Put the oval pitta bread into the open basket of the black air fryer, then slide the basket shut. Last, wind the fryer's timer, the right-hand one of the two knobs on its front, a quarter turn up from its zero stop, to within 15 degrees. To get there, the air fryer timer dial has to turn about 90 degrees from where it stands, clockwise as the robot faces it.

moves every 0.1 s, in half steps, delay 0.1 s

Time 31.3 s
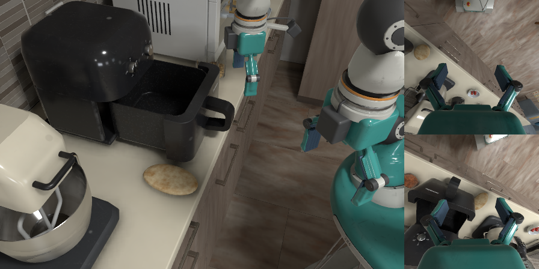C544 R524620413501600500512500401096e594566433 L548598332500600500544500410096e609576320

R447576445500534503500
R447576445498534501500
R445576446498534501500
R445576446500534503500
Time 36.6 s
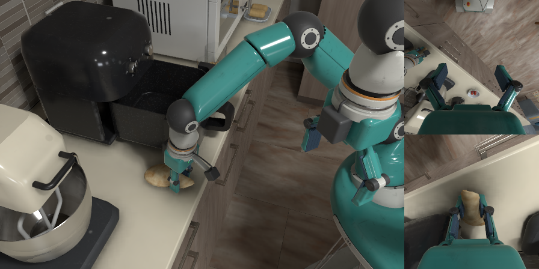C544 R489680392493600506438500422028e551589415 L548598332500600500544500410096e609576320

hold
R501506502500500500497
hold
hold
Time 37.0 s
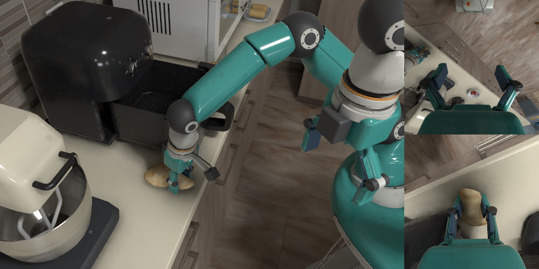C544 R489681392493600505438500422036e551590415 L548598332500600500544500410096e609576320

hold
R498472494500502500500
R496436488500504500500
R494402487498506501500
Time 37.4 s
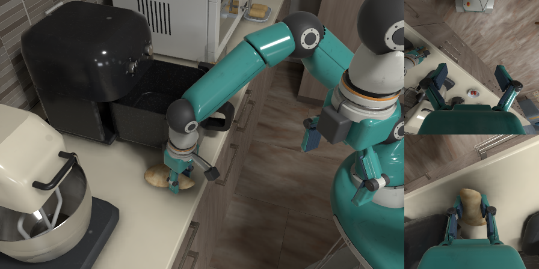C544 R489679392494600505437500422034e552589415 L548598332500600500544500410096e609576320

R499390488500510500500
R498384494500512500500
R499386498499512498500
R498386501499512498500
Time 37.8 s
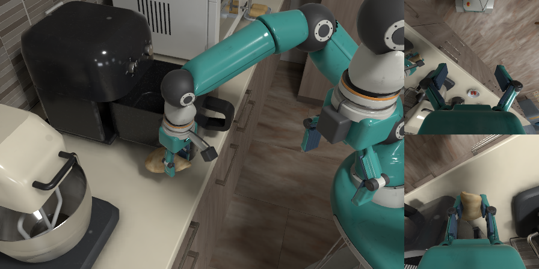C544 R488658390494600506432500426035e556584414 L548598332500600500544500410096e609576320

R498388504499514498500
R498392520499518498500
R498402540497522500500
R499428570496526498500
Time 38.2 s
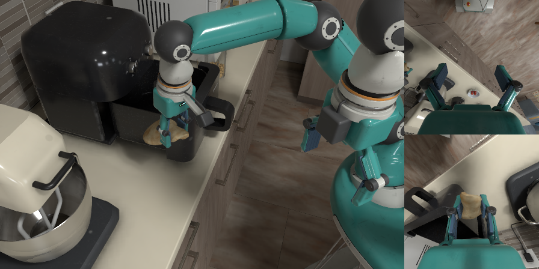C544 R487634391495600505425500434035e558583412 L548598332500600500544500410096e609576320

R497454594498530497500
R496476608498530497500
R498490611498530497500
R499498612499530498500
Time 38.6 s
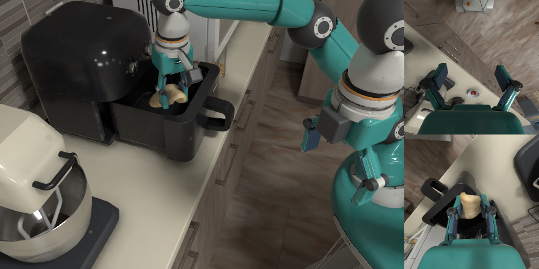C544 R486623409498600503413499451035e556584417 L548598332500600500544500410096e609576320

R498498611497530500500
R497502606498528504500
R494510596499524506500
R489524570501516504500
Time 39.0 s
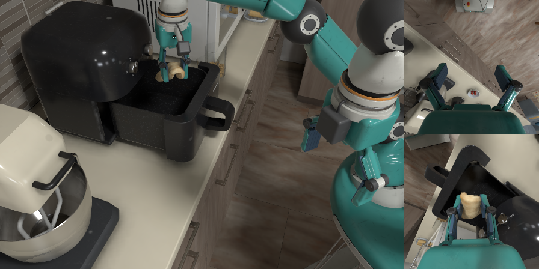C544 R486624432498600500404498471035e555587427 L548598332500600500544500410096e609576320

R482538542
R486528518
hold
R503496500
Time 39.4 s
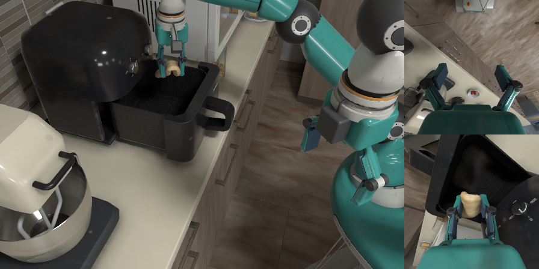C544 R483630443497600500403497478035e554591432 L548598332500600500544500410096e609576320

hold
hold
hold
R500496500
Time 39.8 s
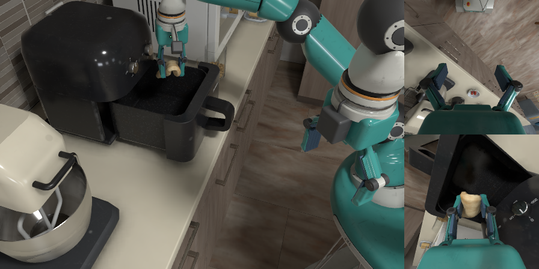C544 R483630443496600501403497478035e554590432 L548598332500600500544500410096e609576320

hold
hold
hold
hold
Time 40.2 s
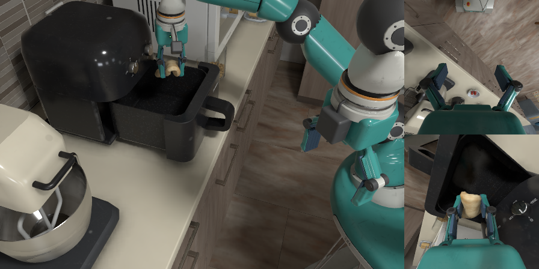C544 R483630443496600501403497478035e554591432 L548598332500600500544500410096e609576320

R500528503
R498562507500500497500
R497586510499500496500
R493592511499500496500
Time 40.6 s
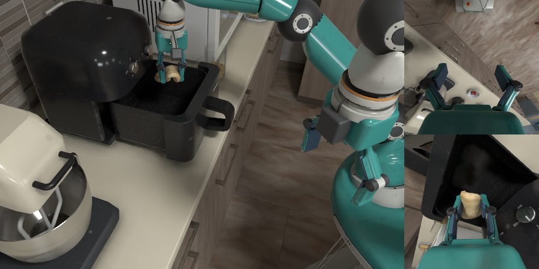C544 R483637443497600501403497478035e555590433 L548598332500600500544500410096e609576320

R489586511
R486576511500500497500
R491562507
R497550502
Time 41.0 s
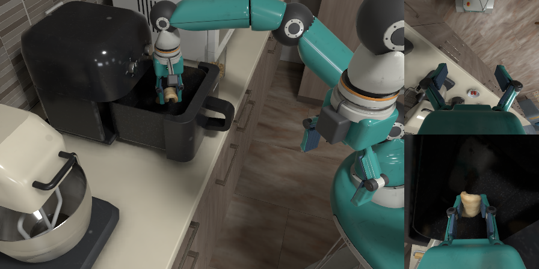C544 R480656446500600500402500478035e552595435 L548598332500600500544500410096e609576320

R500540500
R501540502
R501542502
R502542499498500501531
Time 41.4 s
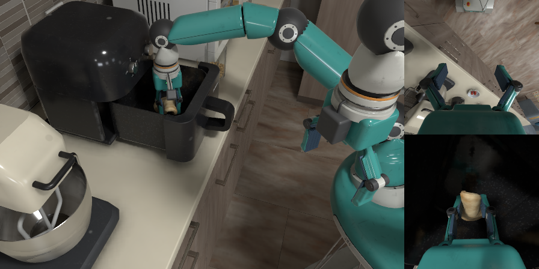C544 R480666446500600500403501478035e550597436 L548598332500600500544500410096e609576320

R502526499
R501510502500502500540
R501502502500500500540
R500504500500500500540
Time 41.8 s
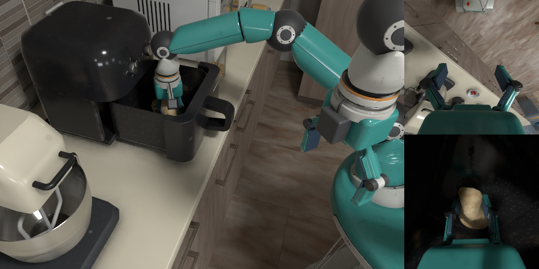C544 R480673446500600500402500478047e549599437 L548598332500600500544500410096e609576320

R500502500500500500532
hold
hold
hold
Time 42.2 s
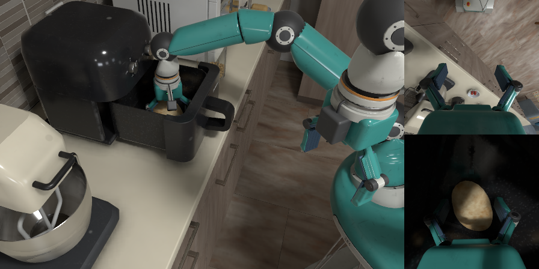C544 R480674446500600500402500478092e549599437 L548598332500600500544500410096e609576320

R503462500
R506424501500500500460
R512396503501498502460
R518390504501494502460
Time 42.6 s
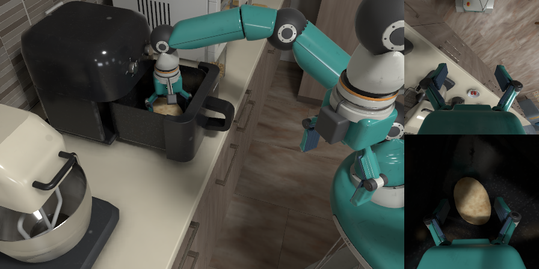C544 R480666446500600500402500478091e551597436 L548598332500600500544500410096e609576320

R520386502504484502460
R522392498507474505460
R533408490508466507460
R549432484509464508470
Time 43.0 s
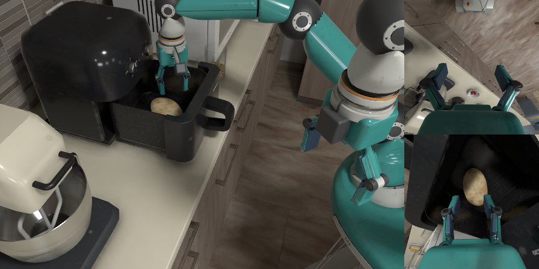C544 R484643446497600503405498467043e557589435 L548598332500600500544500410096e609576320

R567462475509462508500
R584488467509462508500
R591502464509464505500
R596508463508464507500
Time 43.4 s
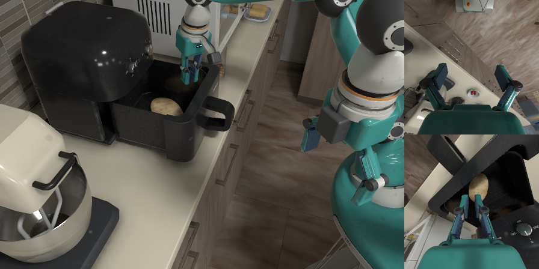C544 R497635441489599508418496443014e575574434 L548598332500600500544500410096e609576320

R596510463508462507500
R596512463508462507500
R591518464508464507500
R582530466508464507500
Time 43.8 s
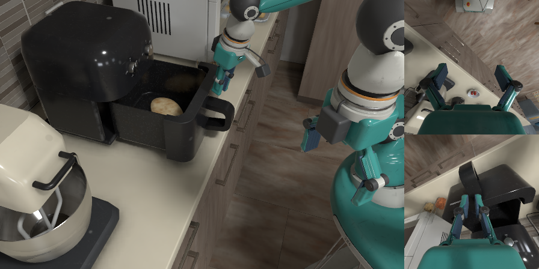C544 R517637433481598511437496422014e598566436 L548598332500600500544500410096e609576320

R560552476509466505500
R536570487508468504500
R513574494505474503500
R503566498502482503500
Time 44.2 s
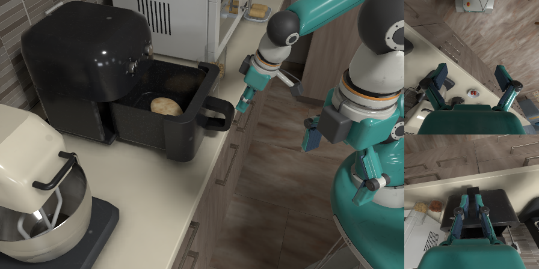C544 R530648428473596511459499409014e610565437 L548598332500600500544500410096e609576320

R500538500501490502500
hold
R500498500
hold
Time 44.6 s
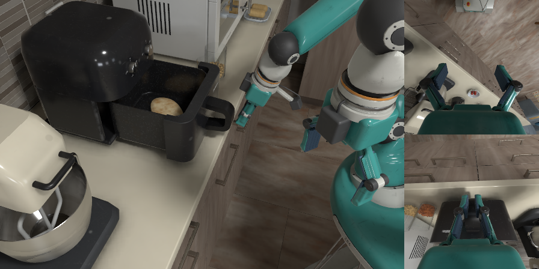C544 R530657428471595510467500406013e607565437 L548598332500600500544500410096e609576320

R497498502
R479498509501500502500
R458498515502500506500
R439498523502500506500
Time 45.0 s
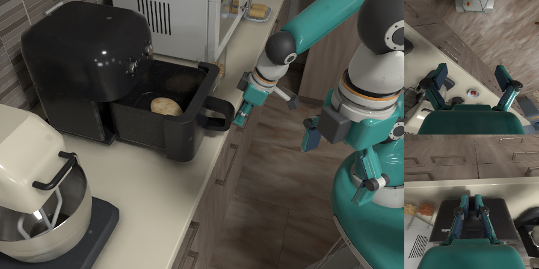C544 R527657429470595511467500406014e606565437 L548598332500600500544500410096e609576320

R423498528503500508500
R417498530502500509500
R417498530503500510500
R418498529503500510500
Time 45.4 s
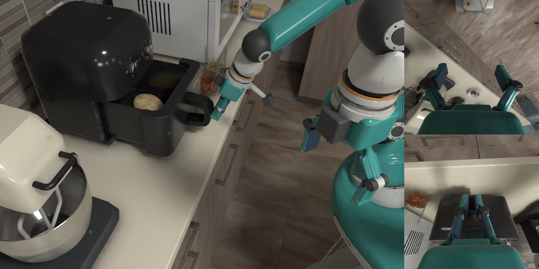C544 R513657433466593512467500406014e595567436 L548598332500600500544500410096e609576320

R418498529505500509500
R418498529503500508500
R421498529502500509500
R433498525502500509500
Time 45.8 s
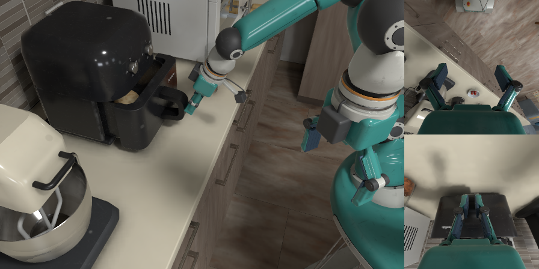C544 R494657440460591514467500406014e582571436 L548598332500600500544500410096e609576320

R445498521
R458498515
R470496511501500502500
R487496506
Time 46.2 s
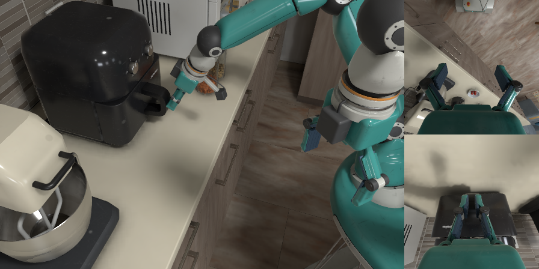C544 R483658444458589515467500406014e574576437 L548598332500600500544500410096e609576320

hold
hold
hold
R503486500494494515500
R514476499490488526536
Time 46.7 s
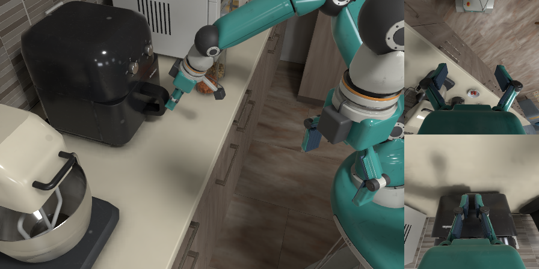C544 R483658444458590515467500406014e573576436 L549598332500600500544500410096e609576320

R522464498490488533500
R524462499492490535500
R517460505494492538500
R507460509497496538500
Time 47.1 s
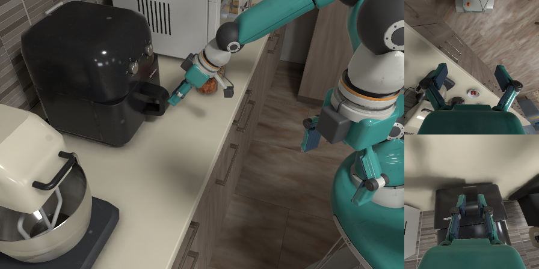C544 R486652444439579505476488404032e584571438 L548598332500600500544500410096e609576320

R500460513501498537500
R497460515503500536500
R494460518507504535500
R492460519510506535500
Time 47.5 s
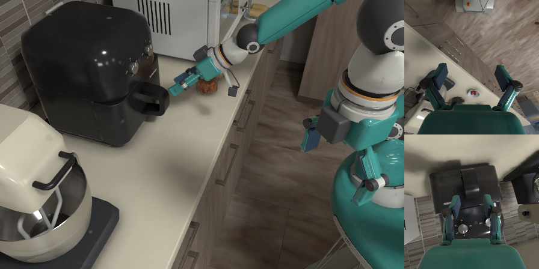C544 R486644447420559503482482403049e592568438 L548598332500600500544500410096e609576320

R490460520513508536500
R490460520514508534500
R490462520516510533500
R488464520518512532500
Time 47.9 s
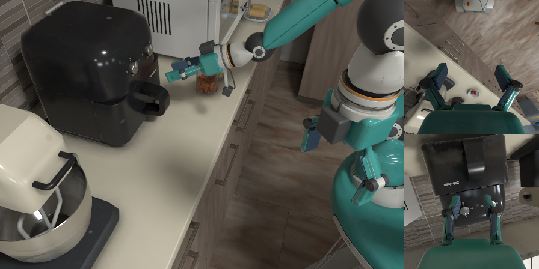C544 R484635451408536512482486403050e593568439 L548598332500600500544500410096e609576320

R483468521519514531500
R479472522521516530500
R478476520520516525500
R479480519517516522500
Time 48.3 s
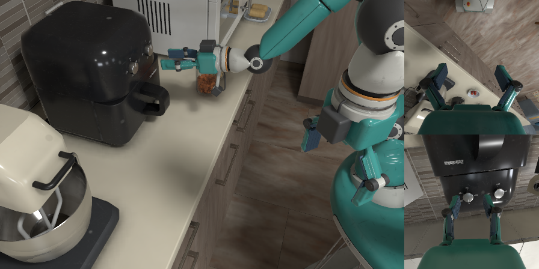C544 R481629455404513525474495404049e587570439 L548598332500600500544500410096e609576320

R487486513511512514500
R497494505505504506500
hold
hold
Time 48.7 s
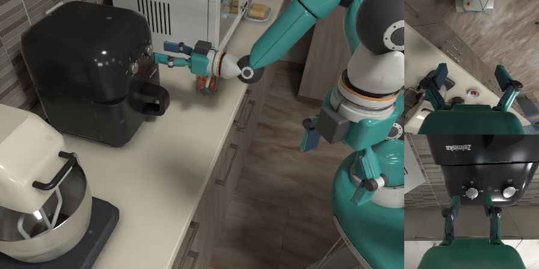C544 R478627458406500533467500406050e581573440 L548598332500600500544500410096e609576320

R481500508
R461500513
R460500514
R472498509
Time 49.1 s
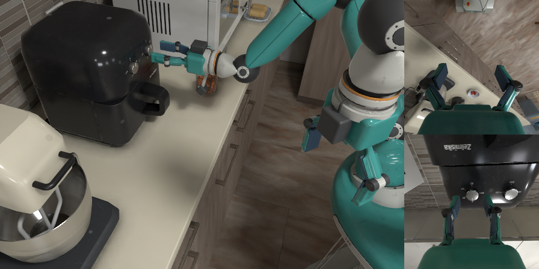C544 R474627459406500533467500406050e578575440 L548598332500600500544500410096e609576320

R487496506
hold
hold
R503496500500500500472
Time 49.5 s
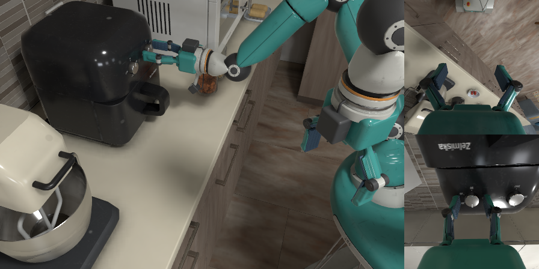C544 R470627461406500533467500406050e576576441 L548598332500600500544500410096e609576320

R503496500
hold
hold
hold
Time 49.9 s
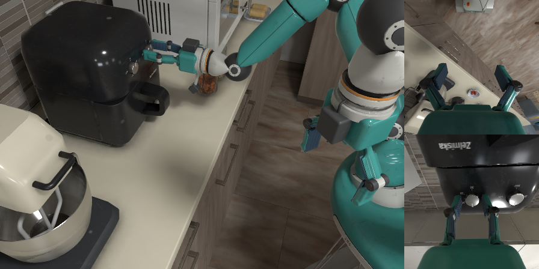C544 R470627461406500533467500406038e576576441 L548598332500600500544500410096e609576320

hold
hold
hold
hold
hold
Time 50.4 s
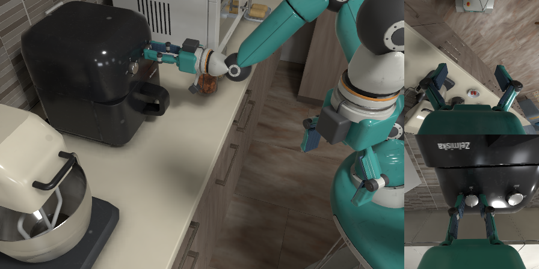C544 R470627460406500533467500406031e576576441 L548598332500600500544500410096e609576320

R501498502478502507500
R500498500452502517500
R500498500427500524500
R500498500411500529500
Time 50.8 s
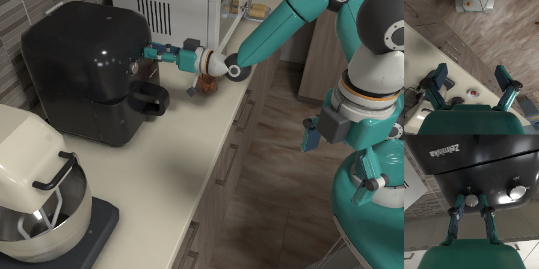C544 R470627460406500533468476408031e576576441 L548598332500600500544500410096e609576320

R500498500402500534500
R499498498399500536500
R499498498399500536500
R499498498402500534500
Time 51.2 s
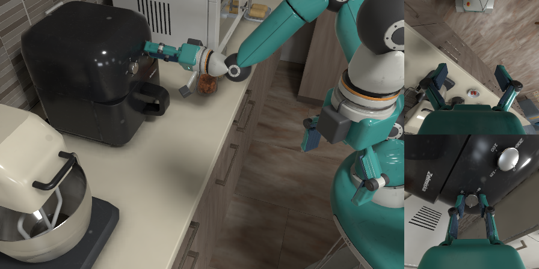C544 R470627461406500534482416449031e576576441 L548598332500600500544500410096e609576320

R499496498418498529500
R499496498440498521500
R499496498467498513500
hold
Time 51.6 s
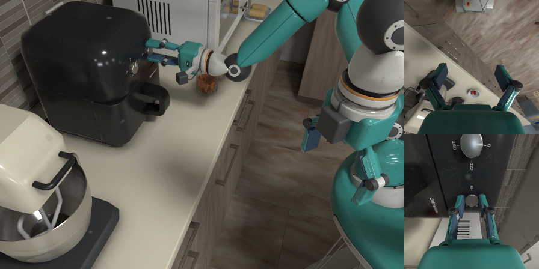C544 R470627461406500533499400500031e576576441 L548598332500600500544500410096e609576320

hold
hold
R499496498501500502519
hold
hold
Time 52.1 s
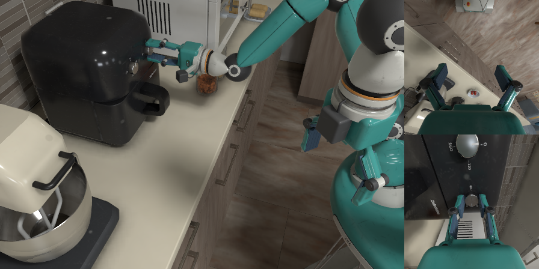C544 R470627461406500533501400502031e576576441 L548598332500600500544500410096e609576320

hold
hold
hold
R516496495
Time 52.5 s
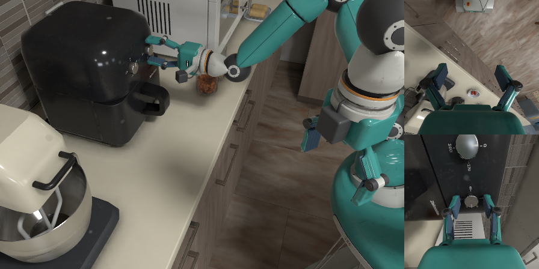C544 R470627460406500533501400502050e576576441 L548598332500600500544500410096e609576320

R540496486
R562492479
R570488476
R568486477
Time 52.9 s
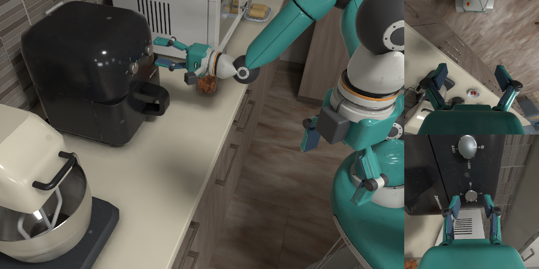C544 R477626458406500533501400502050e581573440 L548598332500600500544500410096e609576320

R561488480
R543490487
R521494494
hold
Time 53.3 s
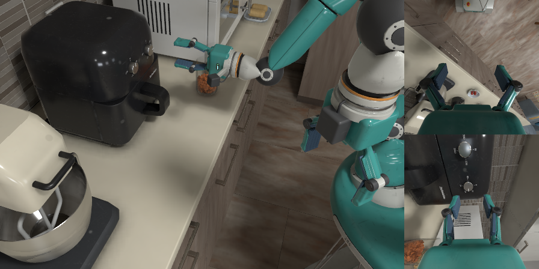C544 R489624453406500533501400502050e590569438 L548598332500600500544500410096e609576320

hold
hold
hold
hold
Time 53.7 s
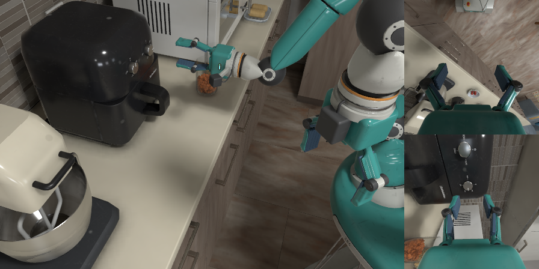C544 R490624453406500533501400502050e590569438 L548598332500600500544500410096e609576320

hold
hold
hold
hold
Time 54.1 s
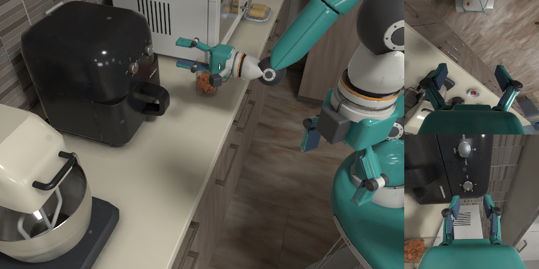C544 R490624453406500533501400502050e590569438 L548598332500600500544500410096e609576320

hold
hold
hold
hold
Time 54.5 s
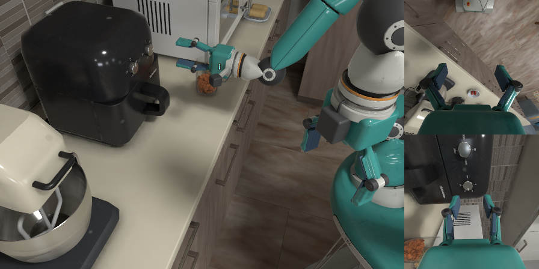C544 R490624453406500533501400502050e590569438 L548598332500600500544500410096e609576320

done
